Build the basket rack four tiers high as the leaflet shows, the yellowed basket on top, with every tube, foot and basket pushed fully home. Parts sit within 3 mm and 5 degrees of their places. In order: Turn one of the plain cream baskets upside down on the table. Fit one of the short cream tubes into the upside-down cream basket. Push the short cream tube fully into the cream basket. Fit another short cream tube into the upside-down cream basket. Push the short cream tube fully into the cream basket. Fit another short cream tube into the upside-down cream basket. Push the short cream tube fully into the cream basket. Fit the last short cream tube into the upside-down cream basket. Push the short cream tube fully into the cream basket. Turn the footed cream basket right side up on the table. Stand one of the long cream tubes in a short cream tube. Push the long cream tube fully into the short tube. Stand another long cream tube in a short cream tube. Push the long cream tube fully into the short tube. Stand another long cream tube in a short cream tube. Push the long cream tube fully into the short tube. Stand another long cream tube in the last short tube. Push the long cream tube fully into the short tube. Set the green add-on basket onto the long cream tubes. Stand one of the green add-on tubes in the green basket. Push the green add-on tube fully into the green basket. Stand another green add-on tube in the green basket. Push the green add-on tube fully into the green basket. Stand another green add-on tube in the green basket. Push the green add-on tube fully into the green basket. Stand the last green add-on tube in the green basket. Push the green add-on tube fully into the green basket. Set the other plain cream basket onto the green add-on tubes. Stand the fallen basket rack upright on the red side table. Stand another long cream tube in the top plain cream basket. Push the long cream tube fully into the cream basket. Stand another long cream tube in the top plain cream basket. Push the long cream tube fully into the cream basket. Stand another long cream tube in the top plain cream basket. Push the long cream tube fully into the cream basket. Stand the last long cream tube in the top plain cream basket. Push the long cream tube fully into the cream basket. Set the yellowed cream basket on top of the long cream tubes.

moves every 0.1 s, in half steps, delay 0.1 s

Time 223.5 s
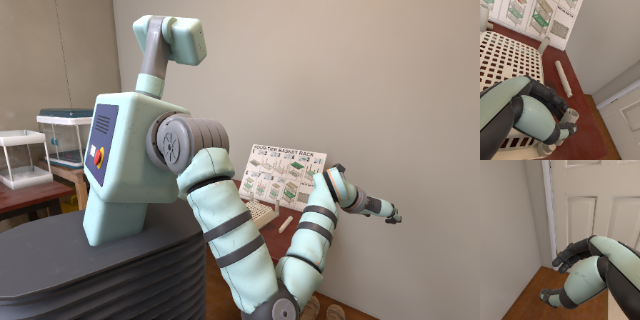C513 R589569389544566561583495444034t512516604i520562605m505562605e507577325 L506601452567527431440465428012t513476604i519451606m505452606e388590470

L500504500503502497500
L500510500507504494500
L498510499
L498508499503502499500
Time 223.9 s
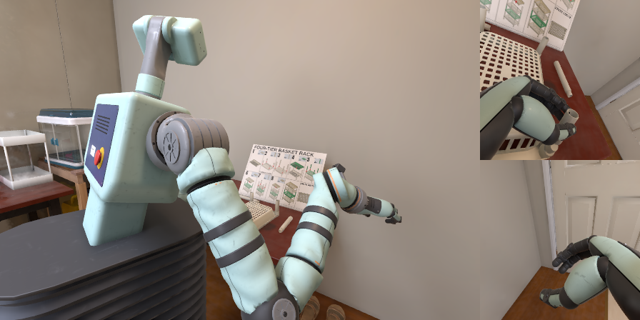C513 R589569389544566561583495444034t512516604i520562605m505562605e507577325 L506603452567528431438469428012t512476604i519451606m505451606e388590471

L497504497
L495502496
L493500495
L493498495503500499500
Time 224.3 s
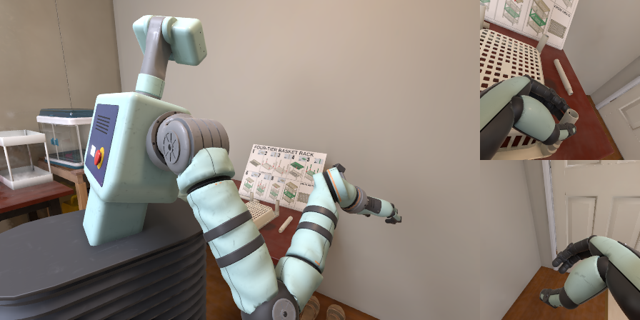C513 R589569389544566561583495444034t512516604i520562605m505562605e507577325 L505604452566528431438469428012t512476604i519451606m505451606e388590471

L492496492510500491500
L489496489520500482500
L489496489524500478500
L489496489524500478500t502485496
